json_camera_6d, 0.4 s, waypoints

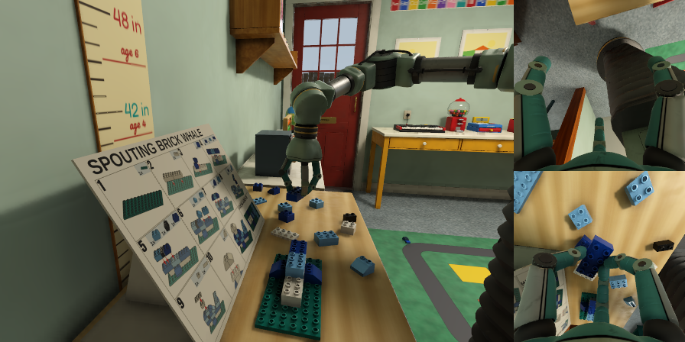R 118 55 740, -4 95 29, 83 19 -52, 23, tips 0 -29 146, 7 13 140, -7 13 141. L 328 -55 236, 0 96 27, -11 -27 96, 142, tips 0 82 147, 71 -41 147, -71 -41 147. Base. Camera 334, 0 -96 -27
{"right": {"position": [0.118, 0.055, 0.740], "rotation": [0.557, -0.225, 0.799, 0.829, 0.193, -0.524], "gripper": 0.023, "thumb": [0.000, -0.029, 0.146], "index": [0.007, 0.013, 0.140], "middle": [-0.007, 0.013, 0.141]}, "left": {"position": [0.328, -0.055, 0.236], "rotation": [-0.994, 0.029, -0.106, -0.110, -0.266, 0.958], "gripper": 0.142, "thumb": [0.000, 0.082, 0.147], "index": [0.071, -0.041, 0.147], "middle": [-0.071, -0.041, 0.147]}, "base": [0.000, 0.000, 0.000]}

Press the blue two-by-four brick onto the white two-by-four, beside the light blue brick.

{"right": {"position": [0.093, 0.092, 0.584], "rotation": [0.403, -0.253, 0.879, 0.914, 0.158, -0.373], "gripper": 0.008, "thumb": [0.000, -0.005, 0.136], "index": [-0.002, -0.001, 0.133], "middle": [0.002, -0.001, 0.133]}, "left": {"position": [0.328, -0.055, 0.236], "rotation": [-0.994, 0.028, -0.106, -0.109, -0.266, 0.958], "gripper": 0.142, "thumb": [0.000, 0.082, 0.147], "index": [0.071, -0.041, 0.147], "middle": [-0.071, -0.041, 0.147]}, "base": [0.000, 0.000, 0.000]}
